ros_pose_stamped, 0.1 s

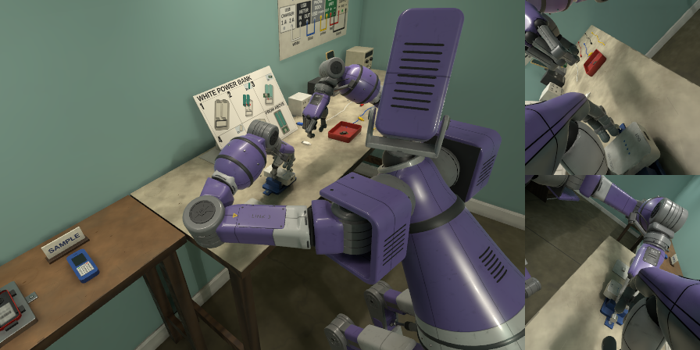R 482 -96 132, 0 0 -100, -22 98 0, 21, tips 17 22 106, 17 72 108, 6 43 74, -10 40 66. L 486 63 57, 22 3 -97, -22 98 -2, 52, tips 14 -13 125, 23 -80 126, 7 -79 126, -10 -42 57. Base. Camera -180 597 635, 68 -47 -57, -60 -80 -7
right_pose: {position: {x: 0.4822, y: -0.0959, z: 0.1319}, orientation: {x: -0.109, y: 0.994, z: 0.001, w: 0.000}}
right_gripper: {position: 0.0206}
right_thumb: {thumb_x: 0.0171, thumb_y: 0.0220, thumb_z: 0.1064}
right_index: {index_x: 0.0166, index_y: 0.0717, index_z: 0.1080}
right_middle: {middle_x: 0.0064, middle_y: 0.0435, middle_z: 0.0743}
right_ring: {ring_x: -0.0100, ring_y: 0.0403, ring_z: 0.0656}
left_pose: {position: {x: 0.4863, y: 0.0626, z: 0.0567}, orientation: {x: -0.110, y: 0.987, z: 0.002, w: 0.113}}
left_gripper: {position: 0.0520}
left_thumb: {thumb_x: 0.0141, thumb_y: -0.0128, thumb_z: 0.1246}
left_index: {index_x: 0.0232, index_y: -0.0800, index_z: 0.1256}
left_middle: {middle_x: 0.0067, middle_y: -0.0794, middle_z: 0.1258}
left_ring: {ring_x: -0.0100, ring_y: -0.0423, ring_z: 0.0569}
base: {forward: 0.0000, left: 0.0000, turn_left: 0.000}

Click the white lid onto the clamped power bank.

right_pose: {position: {x: 0.4823, y: -0.0962, z: 0.1316}, orientation: {x: -0.109, y: 0.994, z: 0.001, w: 0.000}}
right_gripper: {position: 0.0208}
right_thumb: {thumb_x: 0.0168, thumb_y: 0.0221, thumb_z: 0.1062}
right_index: {index_x: 0.0163, index_y: 0.0717, index_z: 0.1080}
right_middle: {middle_x: 0.0064, middle_y: 0.0433, middle_z: 0.0740}
right_ring: {ring_x: -0.0100, ring_y: 0.0404, ring_z: 0.0653}
left_pose: {position: {x: 0.4844, y: 0.0643, z: 0.0796}, orientation: {x: -0.110, y: 0.990, z: 0.004, w: 0.087}}
left_gripper: {position: 0.0734}
left_thumb: {thumb_x: 0.0151, thumb_y: -0.0018, thumb_z: 0.1246}
left_index: {index_x: 0.0232, index_y: -0.0920, index_z: 0.1256}
left_middle: {middle_x: 0.0067, middle_y: -0.0914, middle_z: 0.1258}
left_ring: {ring_x: -0.0100, ring_y: -0.0413, ring_z: 0.0619}
base: {forward: 0.0000, left: -0.0001, turn_left: 0.000}
